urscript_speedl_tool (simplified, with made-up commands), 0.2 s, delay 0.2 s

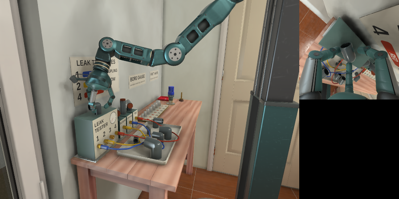R -218 201 697, -18 95 24, 13 -22 97, 51, tips 0 -34 153, 29 17 152, -29 17 152. Base. Camera 1211, 0 24 97, 100 -1 0

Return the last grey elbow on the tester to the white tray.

speedl(in_tool([0.000, 0.000, 0.000, 0.00, 0.00, 0.00]), a=5)
rq_move(173)
set_thumb([0.000, 0.016, 0.000])
set_index([-0.012, -0.004, 0.000])
set_middle([0.012, -0.004, 0.000])
set_base([0.000, 0.000, 0.00])
